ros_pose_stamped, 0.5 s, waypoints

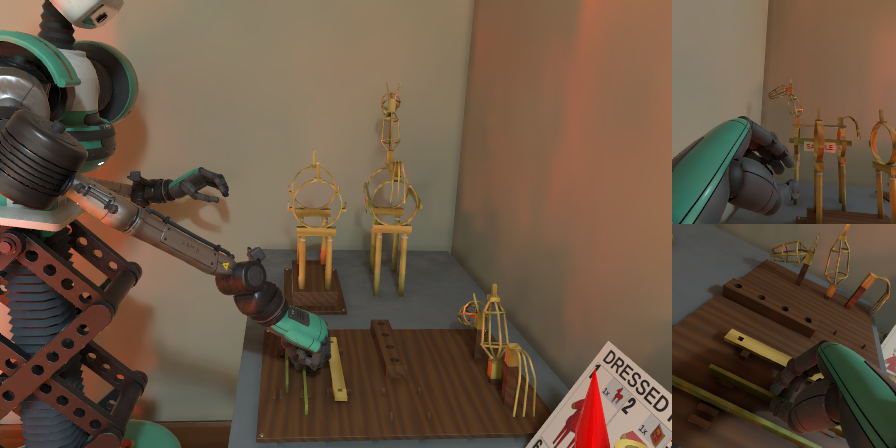R 521 -292 22, 0 28 -96, 100 0 0, 1, tips 15 38 124, 24 54 125, 7 54 125, -10 40 64, -21 39 58. L 314 271 196, 79 -50 -35, -57 -38 -73, 13, tips 15 -33 124, 21 -61 125, 4 -61 125, -12 -62 122, -28 -63 109. Base. Camera 479 -1209 524, 9 96 -26, 100 -9 4
right_pose: {position: {x: 0.5209, y: -0.2923, z: 0.0222}, orientation: {x: -0.699, y: -0.701, z: -0.099, w: 0.101}}
right_gripper: {position: 0.0009}
right_thumb: {thumb_x: 0.0153, thumb_y: 0.0384, thumb_z: 0.1241}
right_index: {index_x: 0.0240, index_y: 0.0545, index_z: 0.1252}
right_middle: {middle_x: 0.0068, middle_y: 0.0541, middle_z: 0.1254}
right_ring: {ring_x: -0.0098, ring_y: 0.0400, ring_z: 0.0638}
right_little: {little_x: -0.0212, little_y: 0.0392, little_z: 0.0575}
left_pose: {position: {x: 0.3139, y: 0.2712, z: 0.1958}, orientation: {x: -0.612, y: 0.549, z: -0.561, w: 0.094}}
left_gripper: {position: 0.0133}
left_thumb: {thumb_x: 0.0153, thumb_y: -0.0328, thumb_z: 0.1242}
left_index: {index_x: 0.0209, index_y: -0.0610, index_z: 0.1254}
left_middle: {middle_x: 0.0041, middle_y: -0.0611, middle_z: 0.1251}
left_ring: {ring_x: -0.0125, ring_y: -0.0616, ring_z: 0.1218}
left_little: {little_x: -0.0277, little_y: -0.0634, little_z: 0.1093}
base: {forward: 0.0000, left: 0.0000, turn_left: 0.000}

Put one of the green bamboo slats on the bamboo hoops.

right_pose: {position: {x: 0.5207, y: -0.2916, z: 0.0556}, orientation: {x: -0.699, y: -0.701, z: -0.100, w: 0.100}}
right_gripper: {position: 0.0000}
right_thumb: {thumb_x: 0.0162, thumb_y: 0.0479, thumb_z: 0.1206}
right_index: {index_x: 0.0229, index_y: 0.0497, index_z: 0.1234}
right_middle: {middle_x: 0.0060, middle_y: 0.0487, middle_z: 0.1227}
right_ring: {ring_x: -0.0097, ring_y: 0.0399, ring_z: 0.0591}
right_little: {little_x: -0.0207, little_y: 0.0393, little_z: 0.0536}
left_pose: {position: {x: 0.3137, y: 0.2713, z: 0.1959}, orientation: {x: -0.612, y: 0.549, z: -0.561, w: 0.094}}
left_gripper: {position: 0.0134}
left_thumb: {thumb_x: 0.0154, thumb_y: -0.0325, thumb_z: 0.1243}
left_middle: {middle_x: 0.0041, middle_y: -0.0609, middle_z: 0.1244}
left_ring: {ring_x: -0.0125, ring_y: -0.0609, ring_z: 0.1218}
